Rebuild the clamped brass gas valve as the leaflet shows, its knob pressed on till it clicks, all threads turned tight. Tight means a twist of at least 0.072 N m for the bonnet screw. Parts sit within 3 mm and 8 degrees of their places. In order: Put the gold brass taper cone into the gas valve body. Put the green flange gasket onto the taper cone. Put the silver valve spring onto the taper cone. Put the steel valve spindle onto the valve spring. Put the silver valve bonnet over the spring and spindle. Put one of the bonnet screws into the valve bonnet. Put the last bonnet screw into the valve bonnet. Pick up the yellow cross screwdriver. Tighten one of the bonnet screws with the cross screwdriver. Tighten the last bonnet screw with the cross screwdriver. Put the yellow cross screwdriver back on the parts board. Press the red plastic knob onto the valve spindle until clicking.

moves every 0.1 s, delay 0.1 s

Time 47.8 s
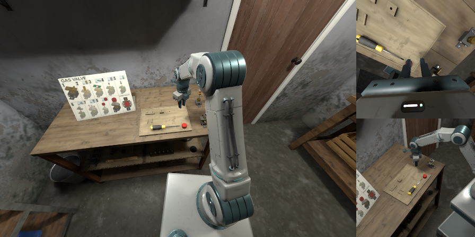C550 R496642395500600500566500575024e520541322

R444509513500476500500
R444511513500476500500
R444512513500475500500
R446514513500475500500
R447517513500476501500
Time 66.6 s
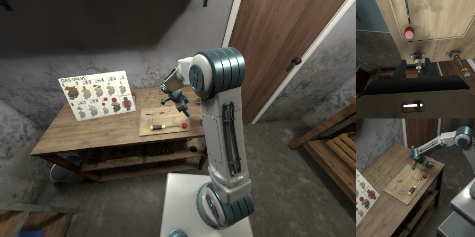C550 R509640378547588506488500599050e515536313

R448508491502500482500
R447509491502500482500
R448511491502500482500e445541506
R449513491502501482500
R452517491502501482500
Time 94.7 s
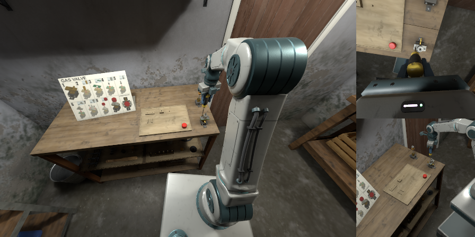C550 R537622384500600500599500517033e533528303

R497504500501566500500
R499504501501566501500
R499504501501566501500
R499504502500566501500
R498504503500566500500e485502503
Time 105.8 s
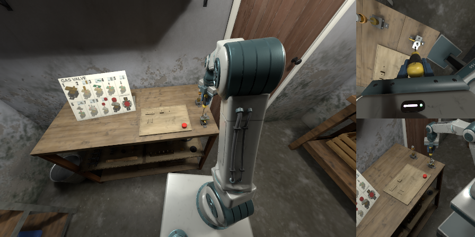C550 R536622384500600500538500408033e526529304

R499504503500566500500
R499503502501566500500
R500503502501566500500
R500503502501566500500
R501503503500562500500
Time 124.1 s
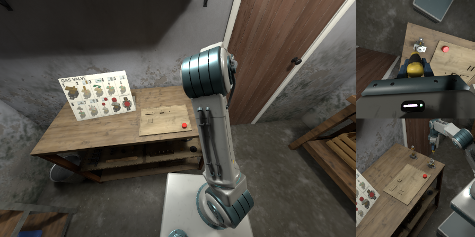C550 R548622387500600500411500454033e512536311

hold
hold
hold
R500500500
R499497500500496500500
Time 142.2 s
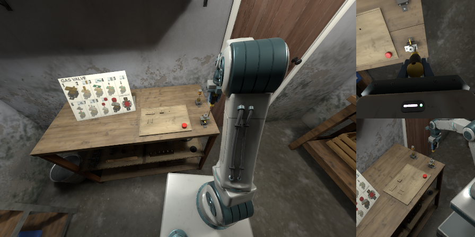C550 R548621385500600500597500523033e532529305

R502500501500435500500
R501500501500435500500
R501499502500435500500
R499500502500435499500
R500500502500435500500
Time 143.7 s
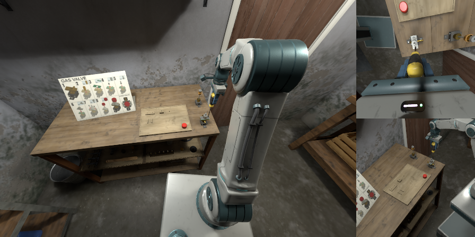C550 R549622386500600500517500599033e536529306

R499504499500566500500
R499504499500566500500
R499504499500566500500
R498504500500566500500
R498504500500566500500e484503503
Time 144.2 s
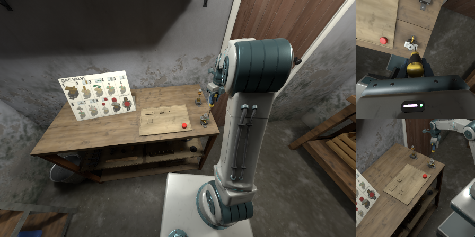C550 R549622385500600500596500528032e531530306

R498504500500566500500
R498504501500566500500
R498504501500566500500
R498503502500566500500
R499503502500566500500
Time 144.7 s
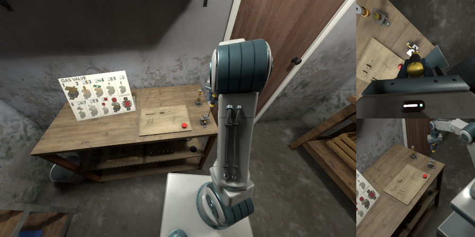C550 R548622385500600500566500425032e524531307

R499503502500566500500
R499503502500566500500e479507506
R498503502500566499500
R499503502500565499500
R500503502500565500500
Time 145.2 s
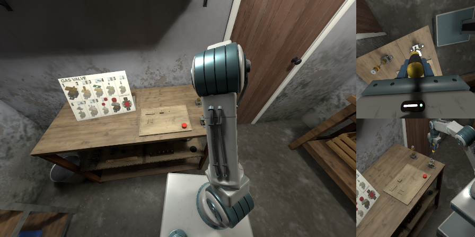C550 R548622386500600500461500408032e515535310

R500503501501562500500
R500503501500541500500
R500503500500518500500
hold
hold
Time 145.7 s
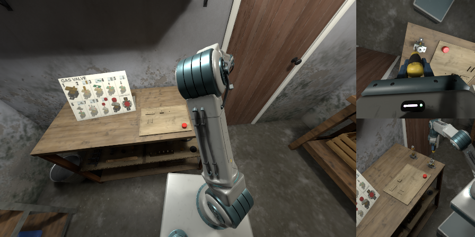C550 R548622387500600500411500454033e510537312

hold
R500499500
R499496500500496500500
R499496499500475500500
R499497499500452500500
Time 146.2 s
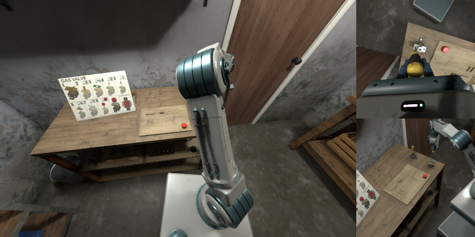C550 R548621386500600500417500444033e511536311

R500499498500439500500e517492494
R500499499500436500500
R499500497500435500500
R500499498500435500500
R501500498500436500500
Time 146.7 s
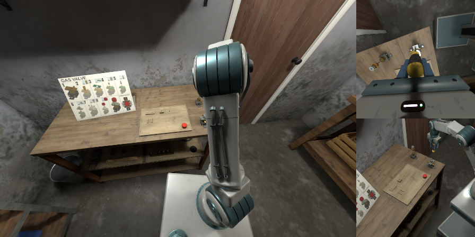C550 R547621385500600500512500401033e520532307

R501500500499436500500
R501500500499435500500
R502499499500435500500
R502499498500435500500
R502499498500436500500
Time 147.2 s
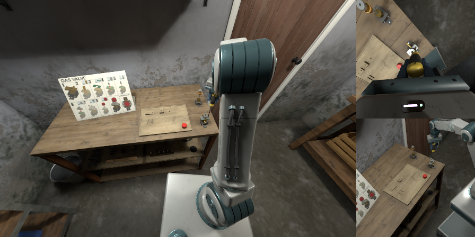C550 R548621385500600500595500468033e528530306

R502500501499435500500e509499500
R502500501500435500500
R502500501500435500500
R502500501500436500500
R502500501500435500500
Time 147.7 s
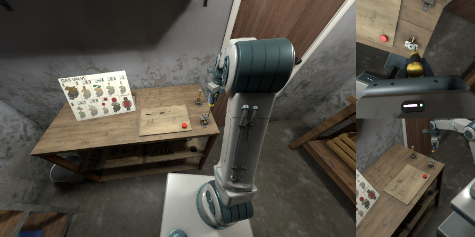C550 R549621385500600500570500571033e534529305

R500500502500435500500
R500499501500435500500
R500499502500435500500
R500500502500435500500
R499501501500440500500e505501501
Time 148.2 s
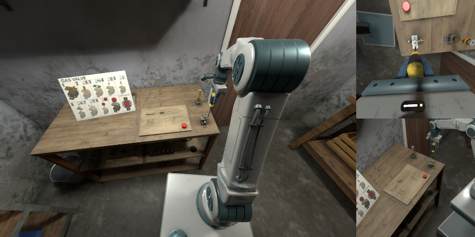C550 R549621386500600500466500594033e539529305

R499503501500461500500
R499505500500487500500
R501504500500521500500
R501503499500547500500
R501503499500561500500
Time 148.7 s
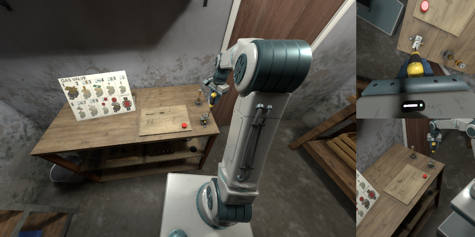C550 R549622386500600500462500592033e538529306

R500503498500564500500
R500503499500564500500
R500503499500564500500
R499504499500564500500
R499504498501565500500
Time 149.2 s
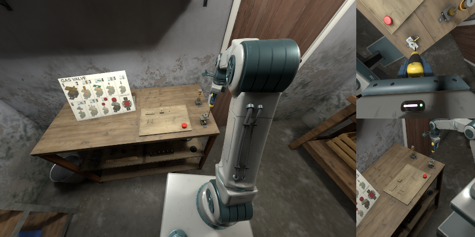C550 R549622386500600500564500577033e534530306

R499504499500565500500e485501502
R498504500500565500500
R498504500500564500500
R498504500500564500500
R498504501500564500500
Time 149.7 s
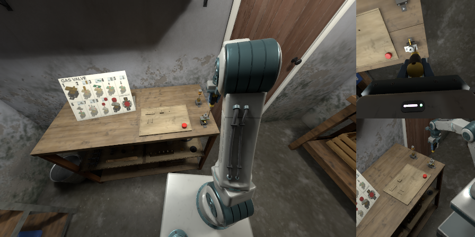C550 R548622385500600500597500477033e528530307

R498504501500565500500
R499504501500564500500
R499504501501564500500e482506505
R499503502500564500500
R498503502500565499500
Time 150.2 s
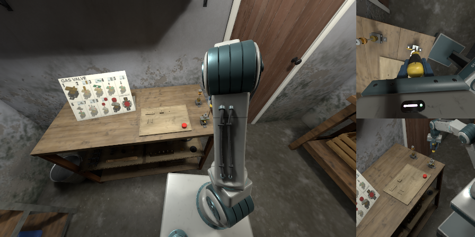C550 R548622386500600500525500403033e520532308

R499503502500565500500
R500503502500561500500
R500503502500540500500
R500503501500518500500
hold
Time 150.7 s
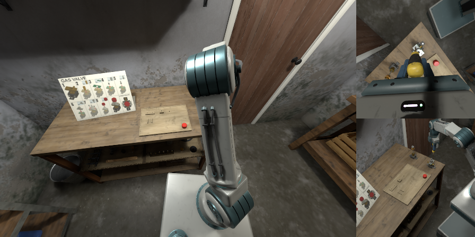C550 R548622386500600500449500414032e514535311

hold
hold
R500502500500497500508
R500500500500494500500
R499497500500494500500
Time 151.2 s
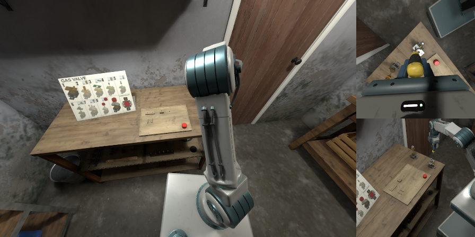C550 R548622386500600500450500413033e514535310

R499493500500495500500
R500489500500487500500
R501487499500475500500
R501485499500460500500
R501482498500449500500
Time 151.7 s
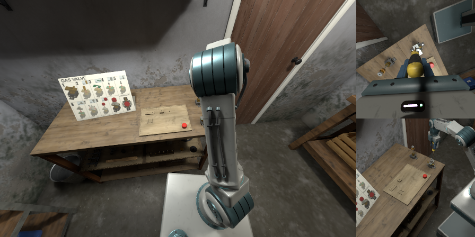C550 R548617386500600500484500401033e518532307

R501479498500443500500e514492490
R500479497500441500500
R498480497500440500500
R494482497500440500500
R484487496499440500500
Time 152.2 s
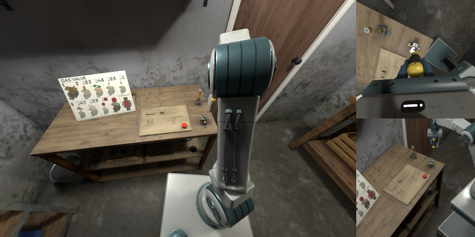C550 R547607385500600500575500434033e525528302

R473493495499440500500
R464498492500440500500
R458501490500441500500
R455504490500441500500
R454507491500440500500
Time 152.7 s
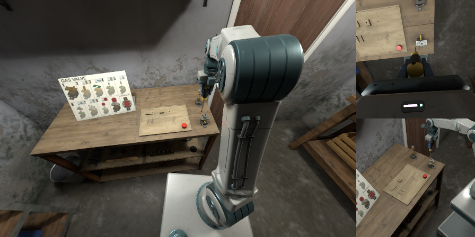C550 R529606381500600500595500531033e527526296

R454512492499440500500
R454515493499440500500
R454520493499441500500e489502502
R455523491500444499500
R457524492499453495500
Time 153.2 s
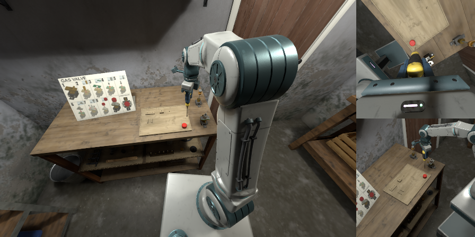C550 R506615377501600500523500597033e523526296

R460524494499464490500
R463522496500479484500
R467519496502491480500
R469518496503498477500
R471519497503500476500
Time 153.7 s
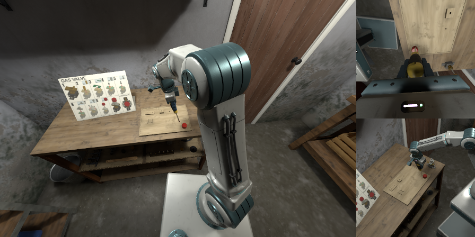C550 R488626374528596503487500599033e508532301

R471523497503500475500
R472525495504500475500
R473529496504500475500
R475530497503500475500
R477533497503500475500e446553507
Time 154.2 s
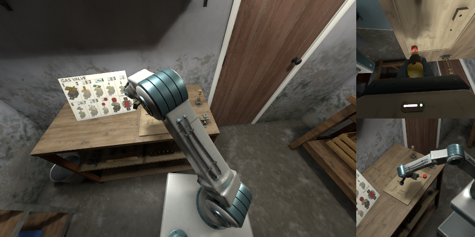C550 R475639372566575508487500599033e483550308

R479533497503500476500e449557505
R481534497503500478500
R484533498503500481500
R487532498502500486500
R489527498501500492500
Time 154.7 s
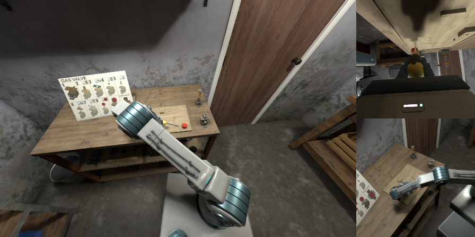C550 R466656371588546511487500599033e462578310

R492525499500500497500
R494523499
R496521499
R497518500
R498514500
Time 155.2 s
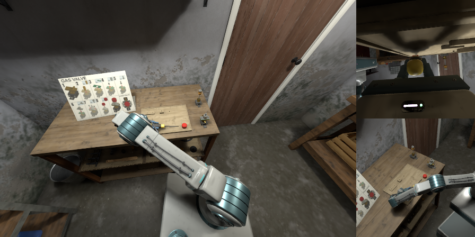C550 R463666370589544511487500599032e459588312

R499509500
R500505500
R500501500
R500500500
hold
R500500499500499500500
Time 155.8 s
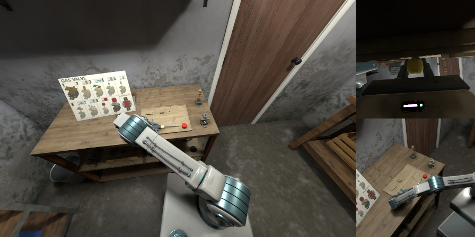C550 R462669370589544511488500599032e458591312

hold
hold
hold
R500500500500501500516
hold
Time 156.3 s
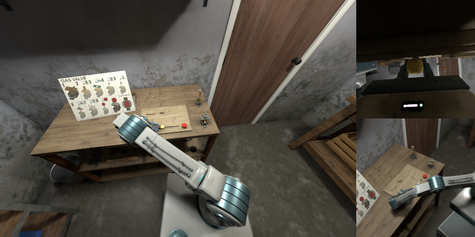C550 R462669370589544512487500599041e458591312

R501500500500500500500
hold
R500494500
R500483500
R504471500500500503508
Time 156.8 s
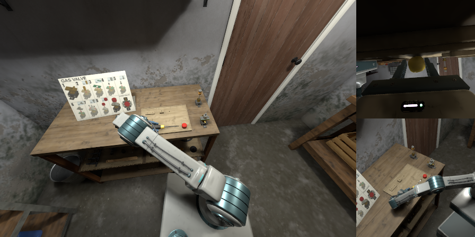C550 R462667370589544512487500599048e459589312

R511464501499500508500
R521466503498500515500
R532475503497500523500
R541485504496500528500
R547493504496500531500
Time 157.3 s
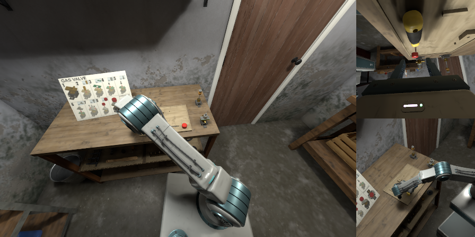C550 R474653371573568510487500599056e475560310

R549500504496500532500
R549503504496500533500e566454500
R548506504495500533500
R546511504495500532500
R540515504496500529500
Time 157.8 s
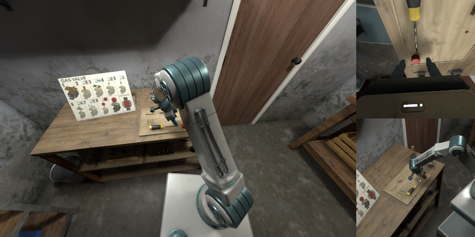C550 R497655373526597503487500599056e507538312

R531517503497500524500
R519516502498500517500
R509512501499500509500
R503507501
R500503500500500501500
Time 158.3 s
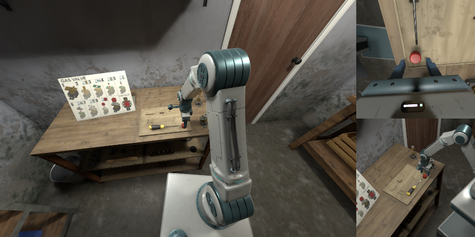C550 R507661374501600500487500599056e523537317

hold
hold
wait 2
R500505500
R501510499
R501515499
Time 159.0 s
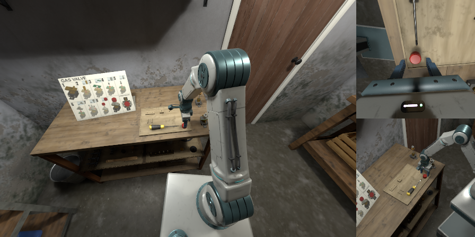C550 R507662374500600500487500599056e523538318

R501516499
R500514500
R500510500
hold
hold
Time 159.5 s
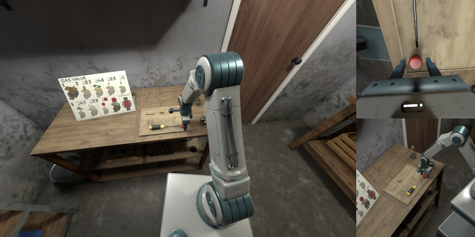C550 R507669374500600500487500599056e522541322

R500500500
R500500500500500500460
R500500500500500500460
R500500500500500500460
R500500500500500500490
